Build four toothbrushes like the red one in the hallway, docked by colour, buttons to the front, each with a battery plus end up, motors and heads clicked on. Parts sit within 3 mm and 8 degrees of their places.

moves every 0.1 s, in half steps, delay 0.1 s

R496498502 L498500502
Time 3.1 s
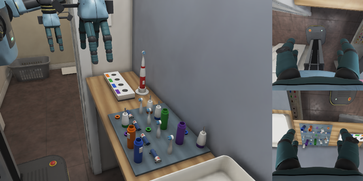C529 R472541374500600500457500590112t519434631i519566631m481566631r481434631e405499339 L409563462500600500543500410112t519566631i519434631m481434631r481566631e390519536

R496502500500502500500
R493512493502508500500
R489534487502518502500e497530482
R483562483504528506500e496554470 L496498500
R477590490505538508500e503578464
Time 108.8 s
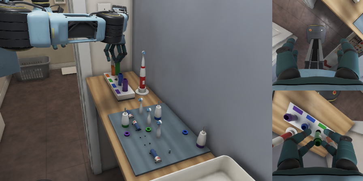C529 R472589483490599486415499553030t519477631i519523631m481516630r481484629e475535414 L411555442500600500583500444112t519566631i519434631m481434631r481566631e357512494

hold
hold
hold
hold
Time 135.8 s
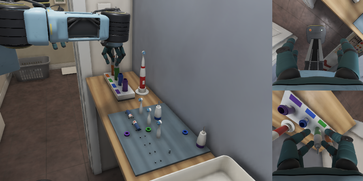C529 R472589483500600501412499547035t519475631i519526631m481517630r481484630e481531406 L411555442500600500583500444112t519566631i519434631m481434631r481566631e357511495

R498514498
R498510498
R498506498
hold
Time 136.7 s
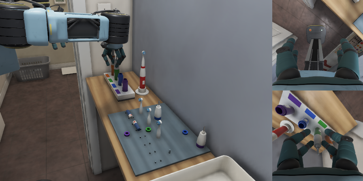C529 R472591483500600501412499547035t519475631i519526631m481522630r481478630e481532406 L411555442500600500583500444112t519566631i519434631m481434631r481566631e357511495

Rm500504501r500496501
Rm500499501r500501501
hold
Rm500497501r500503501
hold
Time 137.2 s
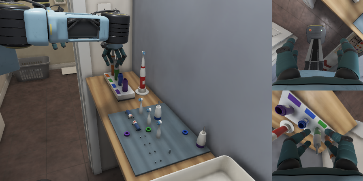C529 R472591483500600501412499547035t519475631i519526631m481526631r481474631e481532406 L411555442500600500583500444112t519566631i519434631m481434631r481566631e357511495

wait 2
R498472498t500506500i500494500m500495500r500505500
R498446496500502500500
R499418490500514500500m500495500r500505500
R500406476500528500500t500504499i500494499m500494499r500506499
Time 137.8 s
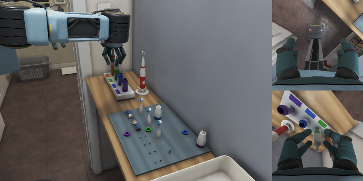C529 R472586482500600501412499548026t519480631i519521631m481522631r481478631e482530405 L411555442500600500583500444112t519566631i519434631m481434631r481566631e357511495

R504422448500550500500t500512496i500483494m500483494r500517494e525468458
R511450417500566500500t500501500i500499500m500499500r500501500e536478427
R517482391502578500500t500497501
R522502375502584502500
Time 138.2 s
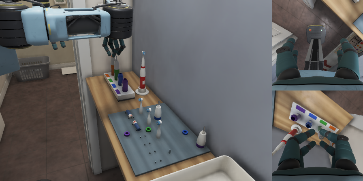C529 R473575474500600502428499569011t519486630i519513629m481514629r481487629e487526395 L411555442500600500583500444112t519566631i519434631m481434631r481566631e357511495

R529518368502586502500i500504501
R533528366500588504500
R537536367500588504500
R539538367500588504500i500501500
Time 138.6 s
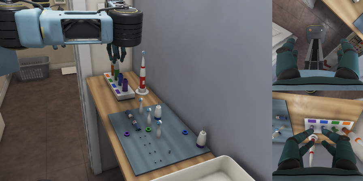C529 R479578454501600504466497594021t519481631i519518631m481519631r481482631e492528374 L411555442500600500583500444112t519566631i519434631m481434631r481566631e357511495

R541542367498586504500
R541544367498586504500
R543544369498586504500
R543544371498586504500
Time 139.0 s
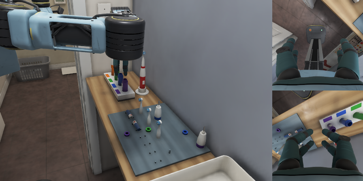C529 R486585434500600504513496599022t519481631i519519631m481519631r481481631e490529353 L411555442500600500583500444112t519566631i519434631m481434631r481566631e357511495

R542544373496586504500
R540546375496586504500
R536548380496586504500
R531554390496584502500
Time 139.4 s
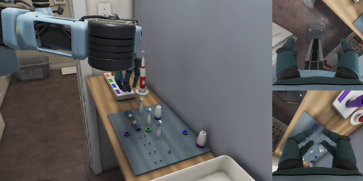C529 R493592414499600503557498582022t519481631i519519631m481519631r481481631e483526335 L411555442500600500583500444112t519566631i519434631m481434631r481566631e357511495

R521568417496570500500
R512582445498554500500
R504584470498534500500
R501576486
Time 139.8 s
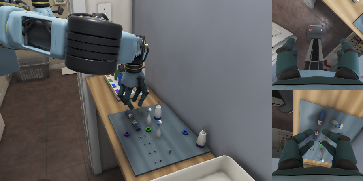C529 R497603401499600502583500555022t519481631i519519631m481519631r481481631e479525330 L411555442500600500583500444112t519566631i519434631m481434631r481566631e357511495

R496550494
hold
R496508498
hold
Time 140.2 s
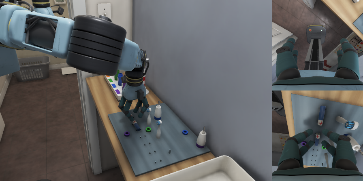C529 R497612400499600501586501551022t519481631i519519631m481519631r481481631e480526331 L412555442500600500583500444112t519566631i519434631m481434631r481566631e357511495

hold
hold
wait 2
R498514500
R498528500500498498500
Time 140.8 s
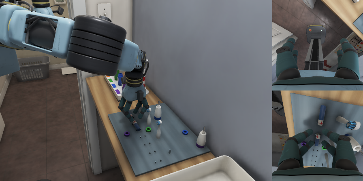C529 R497612400499600501586500551022t519481631i519519631m481519631r481481631e480526331 L411555442500600500583500444112t519566631i519434631m481434631r481566631e357511495

R498536498
R498534498
R498524498
hold
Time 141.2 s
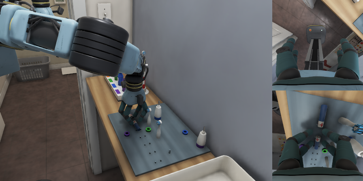C529 R498617400499600501586500552022t519481631i519519631m481519631r481481631e482527333 L411555442500600500583500444112t519566631i519434631m481434631r481566631e357511495

R496504500
hold
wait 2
Rt500505500i500495500m500496500r500504500
R498500500
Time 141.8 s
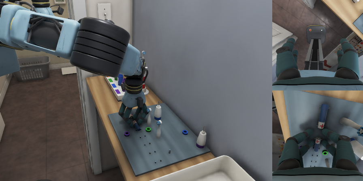C529 R498618400499600501585500552022t519481631i519519631m481519631r481481631e482528333 L411555442500600500583500444112t519566631i519434631m481434631r481566631e357511495

Rt500505500i500495500m500496500r500504500
Rt500505500i500495500m500496500r500504500
Rt500505500i500495500m500496500r500504500
Rt500505500i500495500m500495500r500504500
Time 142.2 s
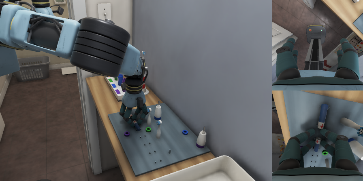C529 R498618400499600501585500552009t519488631i519513631m481515631r481486631e482528334 L411555442500600500583500444112t519566631i519434631m481434631r481566631e357511495

Rt500505500i500495500m500501500r500499500
Rt500505500i500495500m500501500r500499500
Rt500504500i500495500
Rt500502499i500497499m500495499r500504499
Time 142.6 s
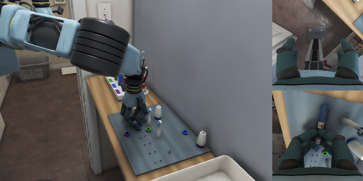C529 R498618400500600501585500552000t519494631i519508631m481514631r481486631e482528334 L411555442500600500583500444112t519566631i519434631m481434631r481566631e357511495

Rt500503498i500494497m500492498r500508498
hold
Rt500504498i500494497m500492497r500509497
Rr500508497
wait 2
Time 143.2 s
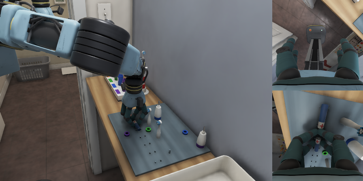C529 R498618400499600501585500552000t519494631i519507631m481513631r481487631e482528334 L411555442500600500583500444112t519566631i519434631m481434631r481566631e357511495

R496496500
R496492500t500503499i500496498m500494498r500506498
R498486500
R498478500
R498460500t500502499
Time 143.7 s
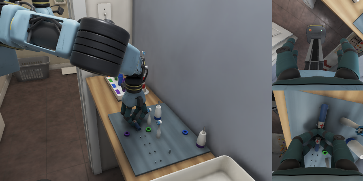C529 R498617400499600501586500552000t519494631i519507631m481513631r481487631e481527333 L412555442500600500583500444112t519566631i519434631m481434631r481566631e357511495

R496438500502500500500i500496498
R496410502506502502500e479488466
R493392507514504505500e469488457
R486396529533512511500e466492455
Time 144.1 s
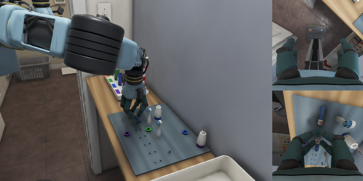C529 R497605401499600504586499551000t519494631i519507631m481513631r481487631e478525328 L411555442500600500583500444112t519566631i519434631m481434631r481566631e357512495

R476412554553516516500
R465432583569520518500
R461446605575522518500
R460454619577522516500
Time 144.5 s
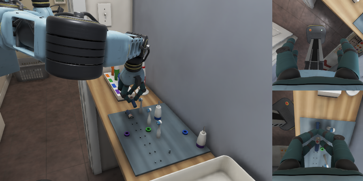C529 R493593412492593535591492542000t519494631i519507630m481513631r481487631e473524322 L411555442500600500583500444112t519566631i519434631m481434631r481566631e357511495

R464458625577522514500
R464462625579522510500
R466466624578522508500
R468470620576522506500i500497499
